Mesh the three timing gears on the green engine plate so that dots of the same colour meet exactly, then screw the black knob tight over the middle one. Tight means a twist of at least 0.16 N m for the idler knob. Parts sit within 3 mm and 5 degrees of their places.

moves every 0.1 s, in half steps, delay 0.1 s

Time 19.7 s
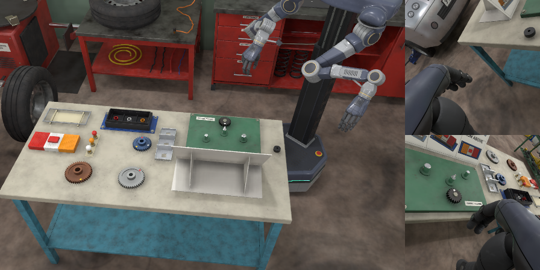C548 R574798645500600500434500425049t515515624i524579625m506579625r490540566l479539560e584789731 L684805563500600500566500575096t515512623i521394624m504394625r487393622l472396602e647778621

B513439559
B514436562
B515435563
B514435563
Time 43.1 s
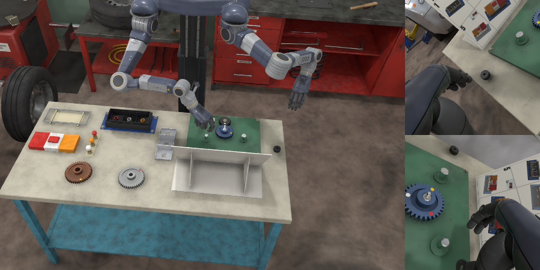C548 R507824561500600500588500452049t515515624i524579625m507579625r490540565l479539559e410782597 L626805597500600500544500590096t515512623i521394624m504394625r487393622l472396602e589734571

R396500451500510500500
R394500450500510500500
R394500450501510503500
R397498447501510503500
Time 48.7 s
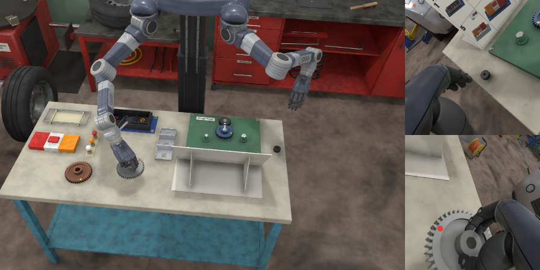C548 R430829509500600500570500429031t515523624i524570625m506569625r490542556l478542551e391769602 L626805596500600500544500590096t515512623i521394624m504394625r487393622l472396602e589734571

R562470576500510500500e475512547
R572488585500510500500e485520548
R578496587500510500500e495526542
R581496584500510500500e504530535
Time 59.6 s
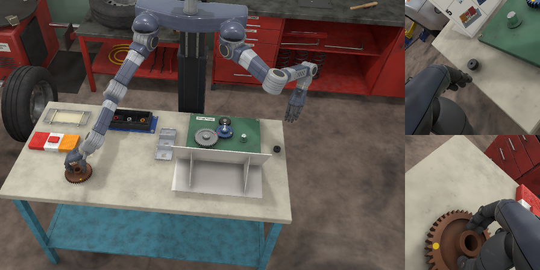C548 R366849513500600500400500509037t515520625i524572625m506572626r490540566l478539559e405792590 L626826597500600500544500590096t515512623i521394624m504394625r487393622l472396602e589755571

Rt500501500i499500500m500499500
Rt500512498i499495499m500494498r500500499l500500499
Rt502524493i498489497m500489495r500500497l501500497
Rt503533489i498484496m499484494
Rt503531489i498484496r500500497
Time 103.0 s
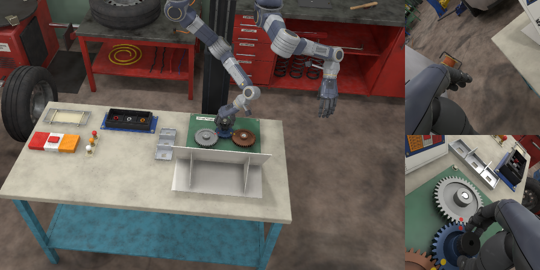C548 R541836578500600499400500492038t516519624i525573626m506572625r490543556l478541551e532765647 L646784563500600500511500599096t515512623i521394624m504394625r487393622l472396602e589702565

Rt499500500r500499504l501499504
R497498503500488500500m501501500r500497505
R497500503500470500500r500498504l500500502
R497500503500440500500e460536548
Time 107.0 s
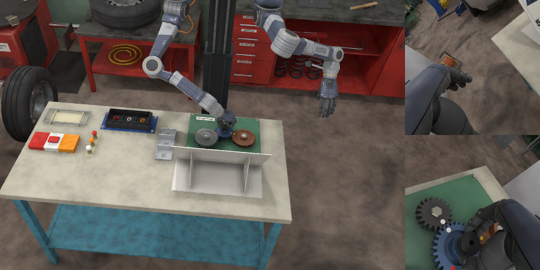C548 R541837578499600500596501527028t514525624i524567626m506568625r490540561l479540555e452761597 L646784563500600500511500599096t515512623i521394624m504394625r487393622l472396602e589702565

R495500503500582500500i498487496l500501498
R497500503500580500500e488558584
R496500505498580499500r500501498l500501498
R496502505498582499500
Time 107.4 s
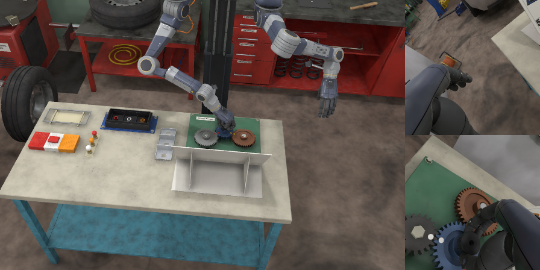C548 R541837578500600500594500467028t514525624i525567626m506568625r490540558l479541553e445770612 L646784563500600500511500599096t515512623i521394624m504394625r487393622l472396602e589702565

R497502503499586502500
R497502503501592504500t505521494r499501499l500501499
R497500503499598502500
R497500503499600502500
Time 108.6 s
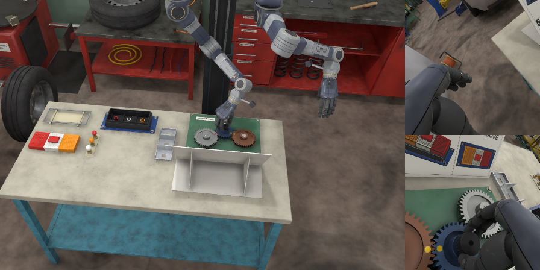C548 R541837578501600500410501456028t516524624i525566625m506566625r490543556l478542551e525771657 L646784563500600500511500599096t515512623i521394624m504394625r487393622l472396602e589702565

R499500504499574502500
R499498504500546500500t502511498i499494499m500496499
R499498504500520500500t501500500i500501500m500499500
Rt501498500i500502500m500501500
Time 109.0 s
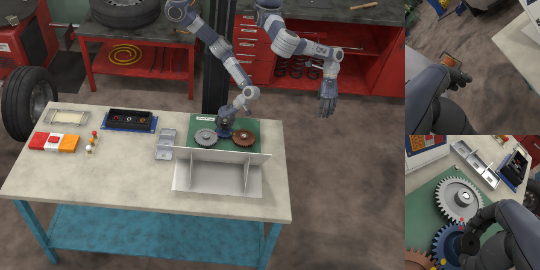C548 R541837578500600499400500492029t514523624i525567626m506567625r490543556l478542551e532765648 L646785563500600500511500599096t515512623i521394624m504394625r487393622l472396602e589702565

Rt501497500i500503500m500502500
R499500504t501497500i500504500m500504500
Rt501496500i500506500m500506500r500499502l500499501
Rt500498500r500498504l501497503
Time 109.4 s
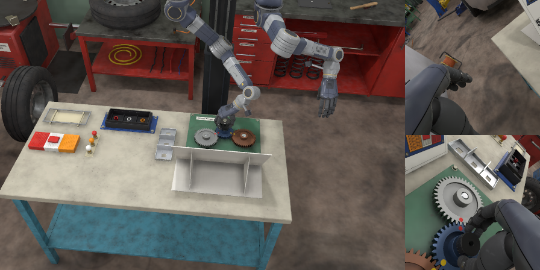C548 R541837578500600499400500493036t515520624i525571626m506570625r490543556l478542551e533764647 L646784563500600500511500599096t515512623i521394624m504394625r487393622l472396602e589702565

Ri499503500r500499503l500499504
Rr500499507l500499503
R498500506l500499505
Rr500499505
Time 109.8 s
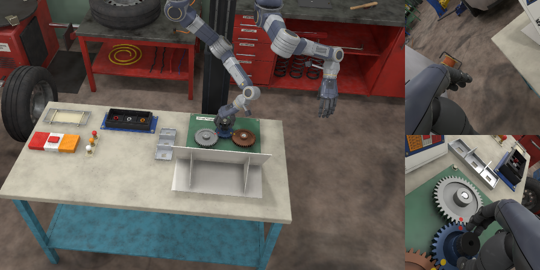C548 R541837578500600499400500493041t515518624i524574626m506574625r490541562l478540555e533764648 L646784563500600500511500599096t515512623i521394624m504394625r487393622l472396602e589702565

Rl501499504
hold
hold
R497500501500484500500
R497500501500464500500
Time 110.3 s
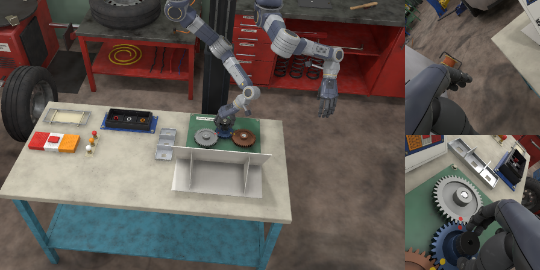C548 R541837578500600499400500491041t515518624i524574626m506574625r490540566l479539559e532765649 L646784563500600500511500599096t515512623i521394624m504394625r487393622l472396602e589702565

R497500503500434500500
R497500503500406500500e426556575
R497500503500394500500
R497500501500392500500
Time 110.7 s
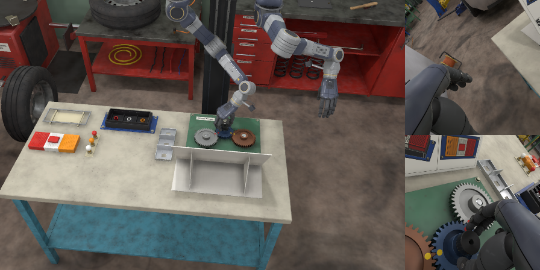C548 R541837579500600500420500440041t515518624i524574626m506574625r490540566l479539559e517776663 L646784563500600500511500599096t515512623i521394624m504394625r487393622l472396602e589702565

R497500501500392500500e368558526
R498498499500394500500
R498498499500412500500e365540469
R498498499501430498500
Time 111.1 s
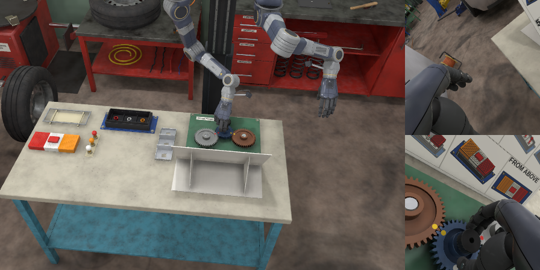C548 R541837579500600500479500402041t515518624i524574626m506574625r490540566l479539559e495785666 L646784563500600500511500599096t515512623i521394624m504394625r487393622l472396602e589702565

R500498500501438498500
R500498500500432500500e372500399
R497502503502416501500e380482400
R490508505504406501500
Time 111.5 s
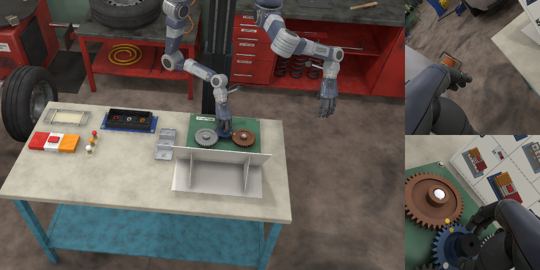C548 R542836578500600499539499408041t515518624i524574626m506574625r490540566l479539559e462787644 L646785563500600500511500599096t515512623i521394624m504394625r487393622l472396602e589702565

R494502505502408501500
R495502503502412501500e427432372
R495502503503418499500
R494500500503426499500
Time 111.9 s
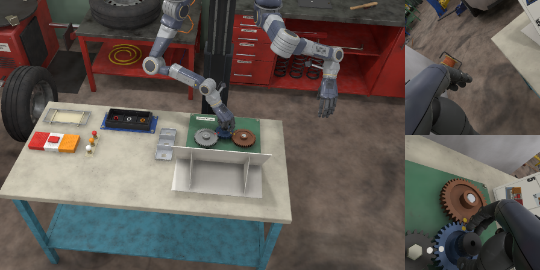C548 R541837579500600499589500455041t515518624i524574626m506574625r490540566l479539559e446773617 L646784563500600500511500599096t515512623i521394624m504394625r487393622l472396602e589702565

R494502498502430501500e495420396
R494502498502430501500
R494502500502428501500
R494502500502424501500
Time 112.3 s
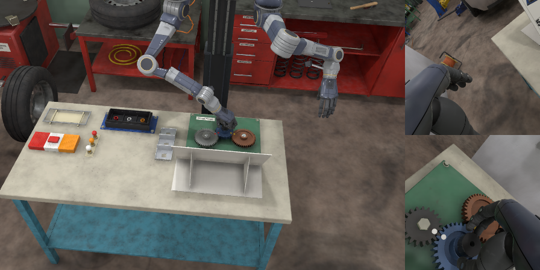C548 R541837578500600499600500507041t515518624i524574626m506574625r490540566l479539559e448760599 L646784563500600500511500599096t515512623i521394624m504394625r487393622l472396602e589702565

R497500501502412501500
R499500502500400500500
R499500504501394498500e600476454
R499498504502394501500t500504500i500496500m500497500
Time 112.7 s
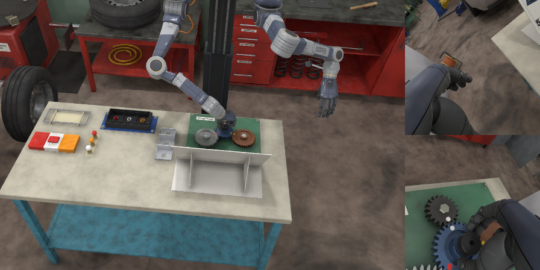C548 R541837578499600499579501562041t515518624i524574626m506574625r490540566l479539559e459758593 L646784563500600500511500599096t515512623i521394624m504394625r487393622l472396602e589702565

R499496502500412500500t500505500i500494500m500495500
R499500504500436500500t500505500i500494500
R495500503500464500500t499500500i500494500m500495500
R495500503t500499500i500494500m500495500
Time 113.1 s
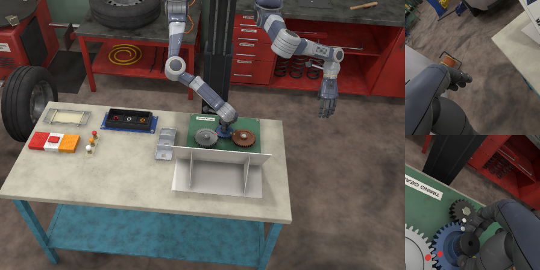C548 R541837578500600500525500597033t515521625i524569626m506570625r490540566l479539559e479753587 L646785563500600500511500599096t515512623i521394624m504394625r487393622l472396602e589702565

Ri500499500m500495500
R497500501497502501500m500495500
R498500499497520501500t501511498i499493498m500497498l500501499e482500498
R496500499500542500500t501521495i499488496m500492496r500500497l500501498
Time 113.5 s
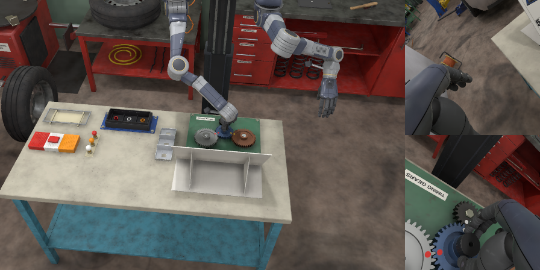C548 R541837579500600500520500598032t515520625i524568626m506566626r490540566l479539559e481753587 L646784563500600500511500599096t515512623i521394624m504394625r487393622l472396602e589702565

R496500501500570500500t502529491i498484495m499488494l501500497
R496500501500594500500t503528491i498484495m499486494r500500497l501500497e399524529
R496500501499604497500t505527492r500500497
R496498501498604499500m500487495r500500497l500500498e404520546
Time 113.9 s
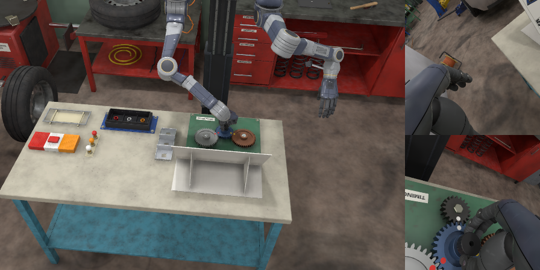C548 R541837578499600500570501571027t513524624i524566625m506566625r490540563l479539556e460758592 L646785563500600500511500599096t515512623i521394624m504394625r487393622l472396602e589702565

R496500501500596500500r500500497l500500498
R495500503500588500500
R493500502500582500500t506526492i497484495r500501497l500501498e452526552
R494500505501578498500
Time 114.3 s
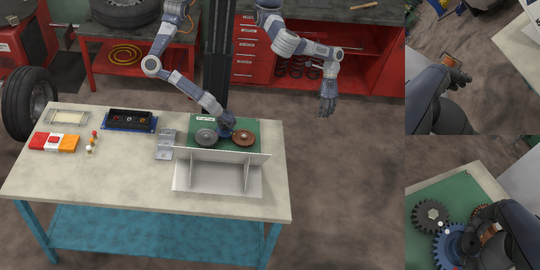C548 R541837578499600500599501517028t513524624i525566625m506567625r490540560l479539554e449760599 L646784563500600500511500599096t515512623i521394624m504394625r487393622l472396602e589702565

R494500505499576497500e483556581
R494500505498576499500r499501498l500501498
R496500505500580500500
R496502505500584500500
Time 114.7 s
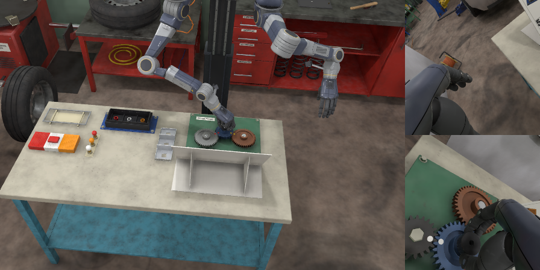C548 R541837578501600500592499461028t514524624i524567626m506567625r490541557l479540552e445772616 L646784563500600500511500599096t515512623i521394624m504394625r487393622l472396602e589702565

R496502505499590502500i497482494r500502499l500501499
R496500505501596503500
R496500505499602502500
R496502507499604502500
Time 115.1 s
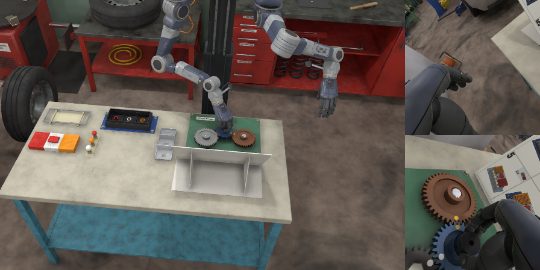C548 R541837578501600500541500409028t515524624i523567626m506566625r490543556l478542550e468788650 L646784563500600500511500599096t515512623i521394624m504394625r487393622l472396602e589702565

R496502507500606500500e667490596
R496502507500606500500e668468565
R496502507501606503500e661454529
R496502507501606503500e646446495
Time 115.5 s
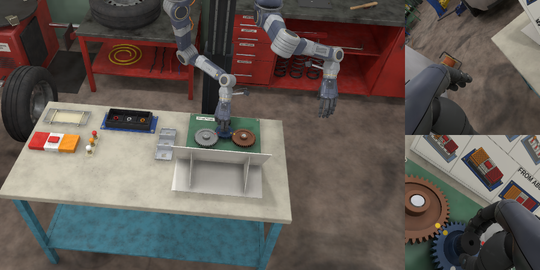C548 R541837578501600500474500403028t514524624i524567626m506567625r490543556l478542550e494785664 L646785563500600500511500599096t515512623i521394624m504394625r487393622l472396602e589702565

R496500507499590502500
R496498505499568502500t510525492m499485494
R496498507500540500500
R495498509500518500500t516525493
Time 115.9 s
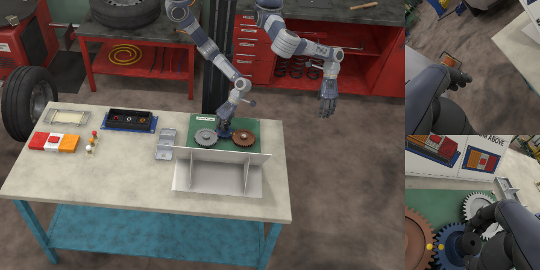C548 R542837577500600499420500440026t507526623i525565625m506568625r490543556l478542550e520775660 L646785562500600500511500599096t515512623i521394624m504394625r487393622l472396602e589702565

hold
Rt518525493m499484494
Rt515522494i497486496m499486495
R498498506t505510498i499494498m500495498
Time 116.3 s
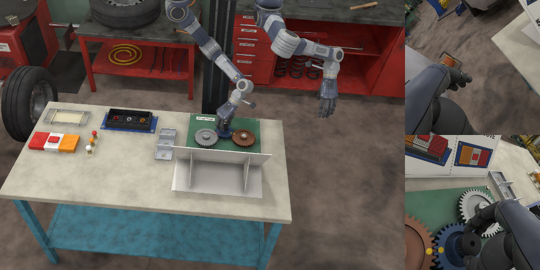C548 R541837578500600499418499443026t509525623i525566625m506566625r490543556l478542550e520775660 L646784563500600500511500599096t515512623i521394624m504394625r487393622l472396602e589702565

Rt496500500i500499500m501503501
Rt496498500i500501500m501505501
Rt497497499i500501499m500505500
Rt499496499i500502499m500505500
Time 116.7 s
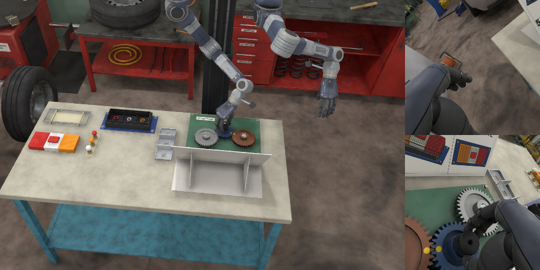C548 R541837578500600499417499444029t508524624i526568626m506568625r490543556l478542550e520774660 L646784563500600500511500599096t515512623i521394624m504394625r487393622l472396602e589702565

R497496503t502493500i499509499m500508500r500498504l500499503
R497484503t505495501i499509500m500506500r500499504
R496466505500498500500t506498501i498505500m500502500r500498507l501498506
R490446512500488500500t505492501i499508500m500508500r500500504l501499503
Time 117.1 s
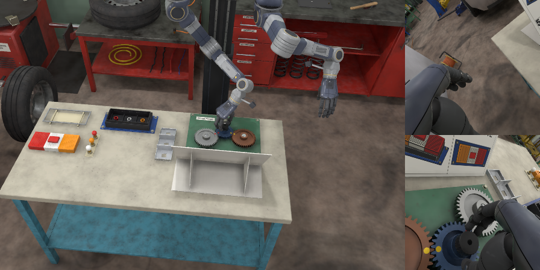C548 R541835579500600499417500444044t511517624i525577625m506576625r490542559l478541553e521774661 L646784563500600500511500599096t515512623i521394624m504394625r487393622l472396602e589702565

R481432521500476500500t503484500i499515500m500516500r500500504l501498503e461516536
R466436535500462500500t502477500i500522500m500524500r500500502l501499503e419538538
R458448548500450500500t501477499i500520500m500524500r500500502e385548531
R462462541500454500500r500500502l500500502e393540515
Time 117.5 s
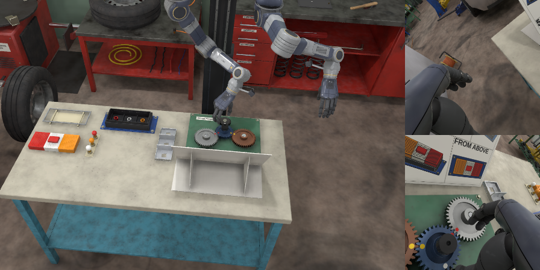C548 R537823583500600499428500430073t514503624i524592626m506591626r490541564l479539557e511778667 L646785563500600500511500599096t515512623i521394624m504394625r487393622l472396602e589702565

R474476530500466500500i500506499r500499501e417526497
R480486523502474501500r500499501l500500501e429520486
R481486521502476501500r500499501e427518477
R480486523502478501500e429512478
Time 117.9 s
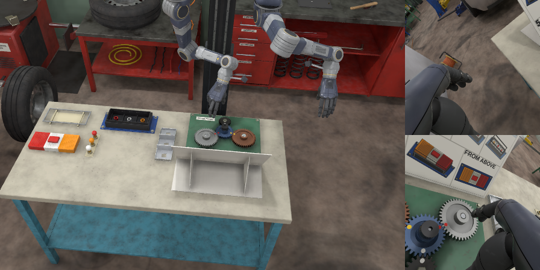C548 R530816590500600500453500412096t515488623i524605625m506607626r490540565l479539559e485787667 L646784563500600500511500599096t515512623i521394624m504394625r487393622l472396602e589702565

R482484524500478500500i500501500e448504498
R483484522500476500500e475494532
R483488522500480500500e491488548
hold
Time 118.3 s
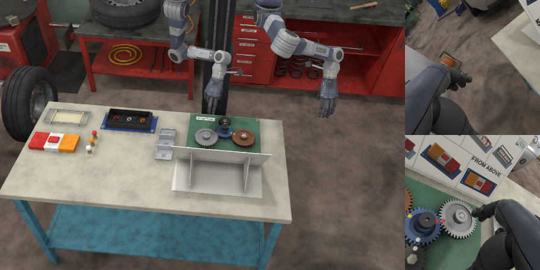C548 R527814594501600500467500406096t515488623i524605625m506607626r490540566l479539560e479786669 L646785563500600500511500599096t515512623i521394624m504394625r487393622l472396602e589702565

R496500505499498502500
hold
hold
hold
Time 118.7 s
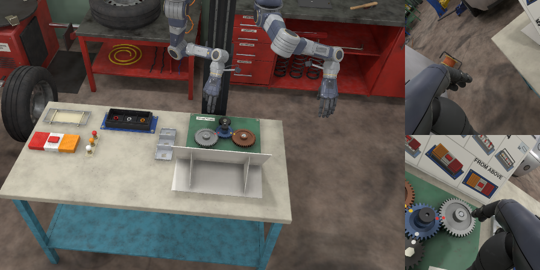C548 R526813596500600500471500404096t515488623i524604625m506607626r490540566l479539560e478785672 L646784563500600500511500599096t515512623i521394624m504394625r487393622l472396602e589702565

hold
hold
hold
hold
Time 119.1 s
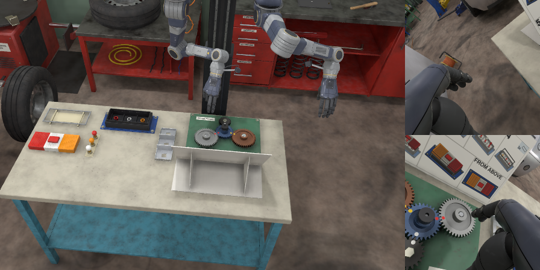C548 R526813595500600500471500404096t515488623i524604625m506607626r490540566l479539560e478785672 L646784563500600500511500599096t515512623i521394624m504394625r487393622l472396602e589702565

hold
hold
R497498501
hold
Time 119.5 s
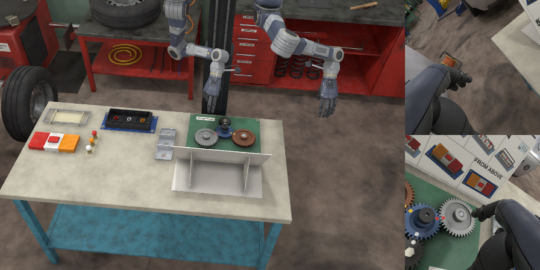C548 R526813595500600500471500404096t515488623i524604625m506607626r490540566l479539560e478785672 L646784563500600500511500599096t515512623i521394624m504394625r487393622l472396602e589702565

hold
hold
hold
hold
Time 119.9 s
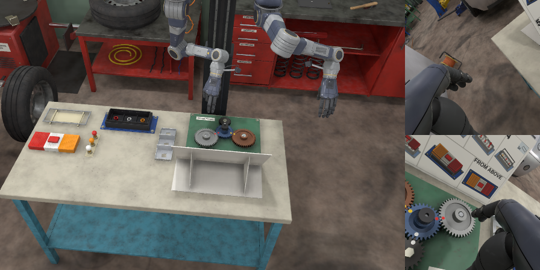C548 R526813595500600500471500404096t515488623i524604625m506607626r490540566l479539560e478786672 L646784563500600500511500599096t515512623i521394624m504394625r487393622l472396602e589702565

done
